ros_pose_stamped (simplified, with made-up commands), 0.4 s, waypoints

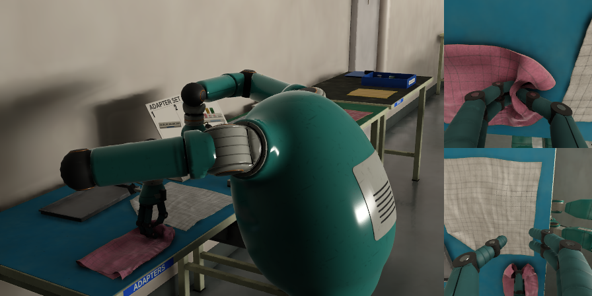R 374 -89 936, 0 0 -100, -100 -2 0, 36, tips 0 -27 146, 12 26 146, -12 26 146. L 378 124 815, 0 4 -100, -1 -100 -4, 0, tips 0 7 140, 12 -11 144, -12 -9 144. Base. Camera -561 1276 1481, 50 -82 -28, -85 -52 -2
right_pose: {position: {x: 0.3745, y: -0.0891, z: 0.9355}, orientation: {x: 0.713, y: -0.701, z: 0.000, w: 0.000}}
right_gripper: {position: 0.0356}
right_thumb: {thumb_x: 0.0000, thumb_y: -0.0269, thumb_z: 0.1457}
right_index: {index_x: 0.0115, index_y: 0.0258, index_z: 0.1464}
right_middle: {middle_x: -0.0115, middle_y: 0.0257, middle_z: 0.1463}
left_pose: {position: {x: 0.3779, y: 0.1236, z: 0.8146}, orientation: {x: -1.000, y: 0.003, z: -0.002, w: 0.019}}
left_gripper: {position: 0.0000}
left_thumb: {thumb_x: 0.0000, thumb_y: 0.0065, thumb_z: 0.1404}
left_index: {index_x: 0.0115, index_y: -0.0110, index_z: 0.1443}
left_middle: {middle_x: -0.0115, middle_y: -0.0091, middle_z: 0.1440}
base: {forward: 0.0000, left: 0.0000, turn_left: 0.000}

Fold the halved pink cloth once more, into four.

right_pose: {position: {x: 0.3749, y: -0.0887, z: 0.9355}, orientation: {x: 0.713, y: -0.701, z: 0.000, w: 0.000}}
right_gripper: {position: 0.0360}
right_thumb: {thumb_x: 0.0000, thumb_y: -0.0270, thumb_z: 0.1454}
right_index: {index_x: 0.0115, index_y: 0.0264, index_z: 0.1465}
right_middle: {middle_x: -0.0115, middle_y: 0.0265, middle_z: 0.1464}
left_pose: {position: {x: 0.3767, y: 0.1270, z: 0.8129}, orientation: {x: -1.000, y: 0.003, z: 0.001, w: 0.021}}
left_thumb: {thumb_x: 0.0000, thumb_y: -0.0059, thumb_z: 0.1348}
left_index: {index_x: 0.0115, index_y: 0.0026, index_z: 0.1391}
left_middle: {middle_x: -0.0115, middle_y: 0.0038, middle_z: 0.1391}
base: {forward: 0.0001, left: -0.0002, turn_left: 0.000}
